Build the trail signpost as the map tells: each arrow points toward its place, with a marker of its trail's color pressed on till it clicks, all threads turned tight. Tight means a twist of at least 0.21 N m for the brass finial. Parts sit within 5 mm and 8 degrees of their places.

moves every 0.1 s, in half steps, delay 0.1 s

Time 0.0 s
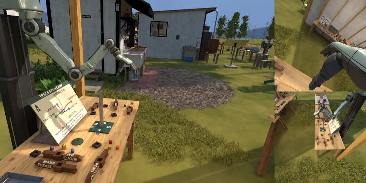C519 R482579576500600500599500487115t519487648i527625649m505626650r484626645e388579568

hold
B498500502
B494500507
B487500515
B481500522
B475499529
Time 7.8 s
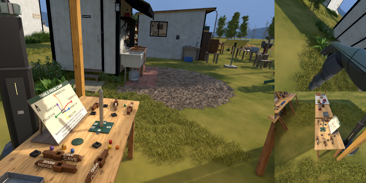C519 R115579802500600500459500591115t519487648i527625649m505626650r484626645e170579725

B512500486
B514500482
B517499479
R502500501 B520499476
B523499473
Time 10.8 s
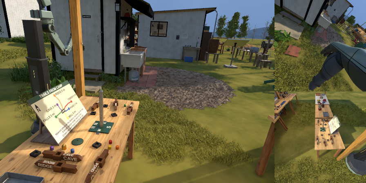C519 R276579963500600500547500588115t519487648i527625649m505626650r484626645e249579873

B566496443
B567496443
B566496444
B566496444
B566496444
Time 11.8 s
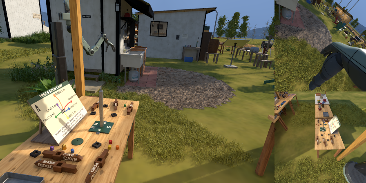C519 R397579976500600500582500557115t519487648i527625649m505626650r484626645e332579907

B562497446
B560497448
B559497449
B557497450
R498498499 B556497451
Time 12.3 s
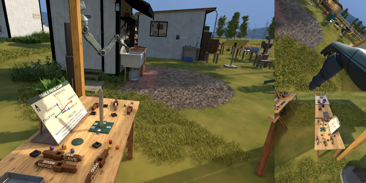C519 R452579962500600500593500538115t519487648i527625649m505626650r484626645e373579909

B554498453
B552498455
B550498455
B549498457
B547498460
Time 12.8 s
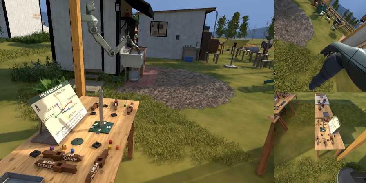C519 R497579940500600500598500519115t519487648i527625649m505626650r484626645e410579903

B544498461
B542499463
B540499466
B537499467
B535499469
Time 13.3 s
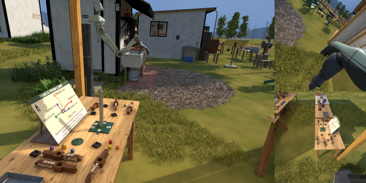C519 R530579916500600500600500504115t519487648i527625649m505626650r484626645e438579894

R498500500 B532499472
B530499474
B527499477
B524499479
B521499482
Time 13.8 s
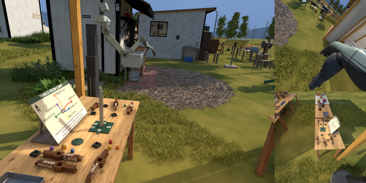C519 R551579896500600500600500492115t519487648i527625649m505626650r484626645e457579884

R498498502 B519500485
B516500487
B513500488
B510500489
B507500492
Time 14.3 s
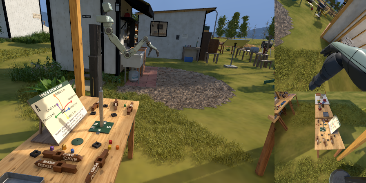C519 R562579885500600500599500486115t519487648i527625649m505626650r484626645e468579878

B504500495
hold
B503500497
B507500496
B511500496
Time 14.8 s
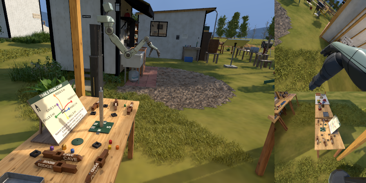C519 R564579882500600500599500485115t519487648i527625649m505626650r484626645e470579876

B515500497
B520500496
B525500495
B528500494
B532500493
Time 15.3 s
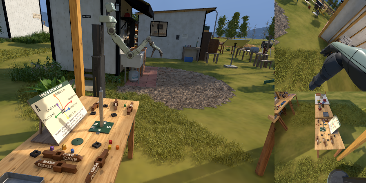C519 R574579876500600500598500483115t519487648i527625649m505626650r484626645e480579873

B536500492
B539500490
B543500489
B546499487
B549499486
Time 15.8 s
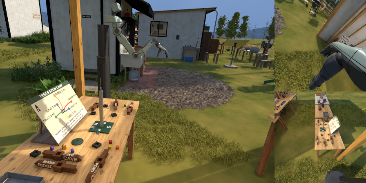C519 R594579866500600500598500479115t519487648i527625649m505626650r484626645e500579866

B551499487
B554499487
B556499486
B559499485
B560499484
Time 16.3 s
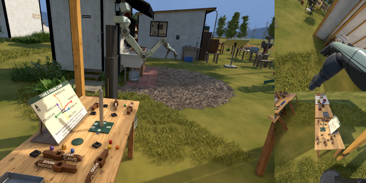C519 R622579849500600500596500474115t519487648i527625649m505626650r484626645e528579854

B562499483
B563499483
B565499483
B565499483
B565499483
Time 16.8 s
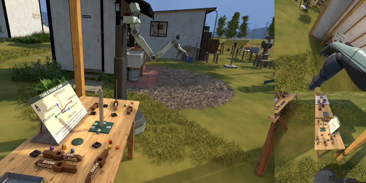C519 R655579826500600500595500467115t519487648i527625649m505626650r484626645e561579838

B565499483
B565499483
B565499482
B564499482
B562499483
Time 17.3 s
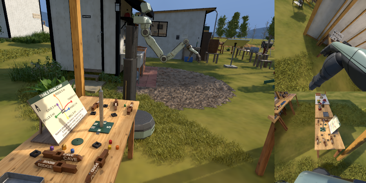C519 R687579801500600500592500461115t519487648i527625649m505626650r484626645e594579819

B561499484
B560499484
B558499484
B556499485
B554499486
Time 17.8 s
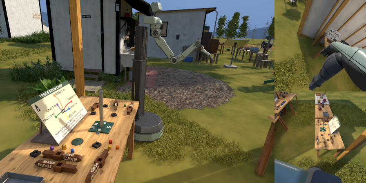C519 R715579775500600500589500455115t519487648i527625649m505626650r484626645e624579800

B551499487
B548499488
B544499489
B541499490
B538499491
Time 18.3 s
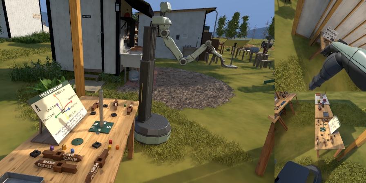C519 R737579753500600500587500450115t519487648i527625649m505626650r484626645e647579782

B535500492
B531500493
B527500493
B523500494
B519500495
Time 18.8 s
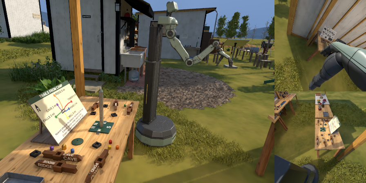C519 R751579737500600500585500447115t519487648i527625649m505626650r484626645e662579770

B514500496
B510500496
B506500497
hold
B502500496
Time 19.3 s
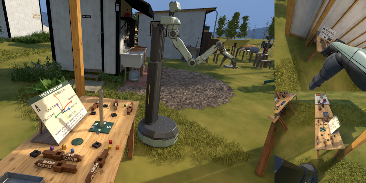C519 R757579732500600500584500446115t519487648i527625649m505626650r484626645e668579765

B505500492
B509500488
B512500486
B516500483
B519499480
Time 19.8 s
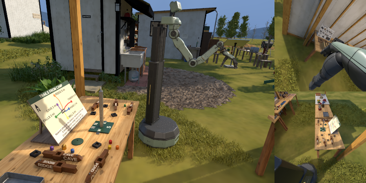C519 R757579724500600500583500444115t519487648i527625649m505626650r484626645e670579761

R499500498 B522499476
B524499474
B527499471
B531499467
B534499463
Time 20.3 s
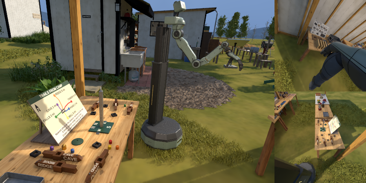C519 R759579700500600500576500435115t519487648i527625649m505626650r484626645e676580745

B536499459
R500500497 B539498456
B541498453
B543498452
B546498449
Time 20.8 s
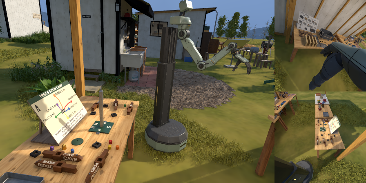C519 R757579661500600500565500424115t519487648i527625649m505626650r484626645e683579719

B548497445
B550497442
B552497442
R497500498 B553497441
B555496438
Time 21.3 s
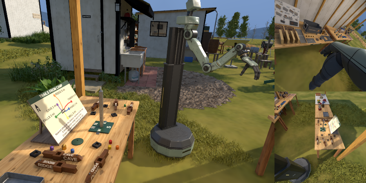C519 R745579610500600500547500412115t519487648i527625649m505626650r484626645e685579683

B556496436
B557496436
B558496435
B560496433
B560496433
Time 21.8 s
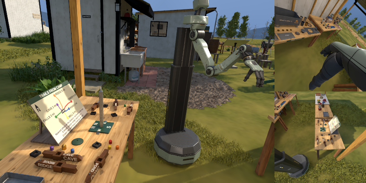C519 R717579557500600500523500403115t519487648i527625649m505626650r484626645e678579642

B560496433
B561496432
B561496432
B561495431
B561495432
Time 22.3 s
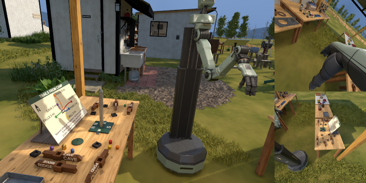C519 R674579509500600500495500400115t519487648i527625649m505626650r484626645e659579602

B560496434
B559496436
B559496435
B558496437
B556496439
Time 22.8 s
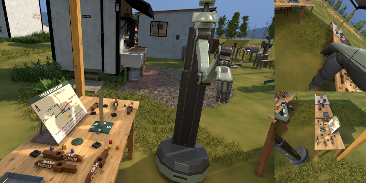C519 R619579475500600500468500405115t519487648i527625649m505626650r484626645e629579569

B555496440
B555497442
B553497445
B550497445
B549497447
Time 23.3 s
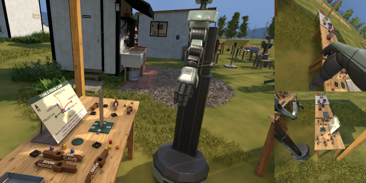C519 R562579458500600500446500416115t519487648i527625649m505626650r484626645e596579546

B547498451
B544498454
B542498455
B540498457
R501498501 B538499461
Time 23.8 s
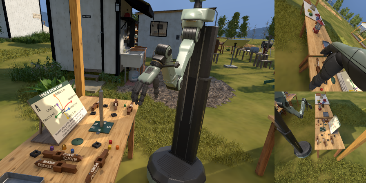C519 R513579455500600500430500429115t519487648i527625649m505626650r484626645e564579534

B535499464
B532499466
B529499469
R502500501 B526499473
R503500500 B523499476
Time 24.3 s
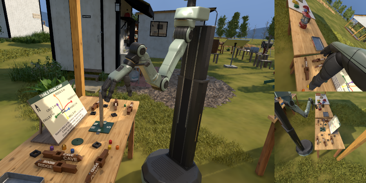C519 R477579459500600500420500440115t519487648i527625649m505626650r484626645e540579529

B520500480
B517500484
R503498499 B514500485
B510500487
B507500490
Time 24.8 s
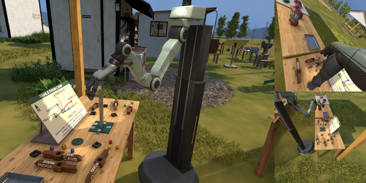C519 R458579463500600500415500447115t519487648i527625649m505626650r484626645e526579528

B504500494
hold
hold
B500500500
Ri499500500m500496500
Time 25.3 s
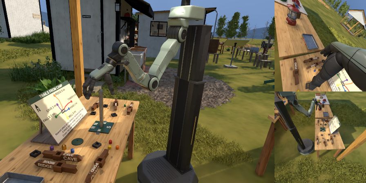C519 R455579464500600500414500448115t519487648i527625649m505626650r484626645e524579528

Ri497500500m500472496r500482501
Ri494500500m501440475r500449490
Ri494500499m502438453r502427457
Rm502461449r503444438
Rm502485469r503476447
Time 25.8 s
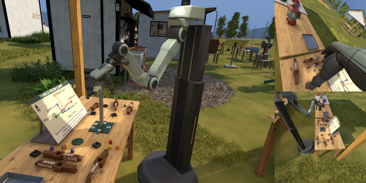C519 R455579464500600500414500448089t519487648i522624649m506567626r484573633e524579528

Ri499504499
Rm500498493r500500492
Rm500499495
B504500504
B511500513
